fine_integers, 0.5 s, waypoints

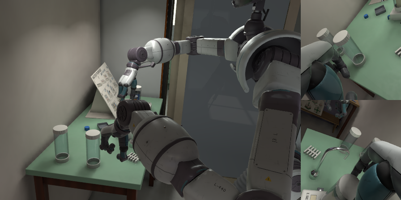R 624 -166 201, 0 1 -100, 33 94 1, 39, tips 22 17 153, 21 98 154, 9 55 91. L 561 250 134, 0 0 -100, -85 53 0, 18, tips 24 -31 133, 25 -86 136, 9 -54 93. Base. Camera 315 1028 663, 15 -93 -34, -98 -18 6
62402,-16613,20087,-5288,-30913,-166,3905,2150,1690,15329,2131,9809,15436,882,5460,9146,56146,25032,13382,15209,-27488,3,1810,2394,-3133,13334,2547,-8565,13552,888,-5401,9290,0,0,0

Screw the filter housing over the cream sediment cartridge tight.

62416,-16349,20072,8876,-29934,-13,3916,2144,1709,15330,2126,9891,15437,883,5433,9233,56173,25091,13375,15252,-27565,-32,1830,2436,-3122,13332,2523,-8507,13477,890,-5402,9302,10,10,0
